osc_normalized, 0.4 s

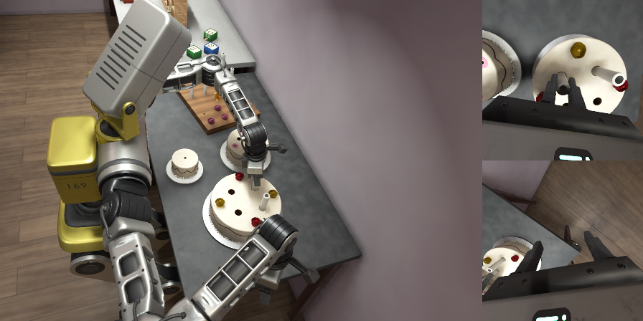R 360 -404 269, 12 -8 -99, -57 -82 0, 80. L 460 -10 141, 20 -8 -98, -33 -94 1, 20. Base. Camera 105 -681 1062, 26 62 -74, 96 -23 14

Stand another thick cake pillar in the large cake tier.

[0.000, 0.000, 0.000, 0.000, 0.000, 0.000, -0.45, 0.002, -0.001, 0.002, -0.004, -0.007, -0.001, 0.38, 0.000, 0.000, 0.000]
